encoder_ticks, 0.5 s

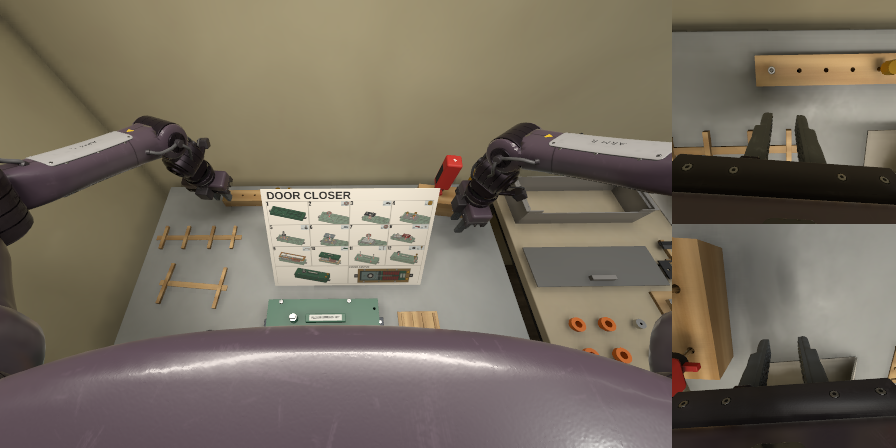R joints 90 50 -123 83 -56 4 34, 496 -338 121, 0 0 -100, -100 -1 0, 30. L joints 75 46 -102 67 -54 -4 106, 592 337 113, 20 -2 -98, -9 -100 0, 25. Torso joints 925. Base. Head 0 60. Camera 124 0 768, 49 0 -87, 0 -100 0
3068,2615,643,2993,1407,2089,2431,30,2901,2572,891,2809,1438,2001,3253,25,925,0,0,2048,2048,2732

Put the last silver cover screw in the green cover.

3069,2618,643,2998,1407,2087,2432,30,2882,2371,808,2459,1486,2145,3253,25,925,0,0,2048,2048,2731
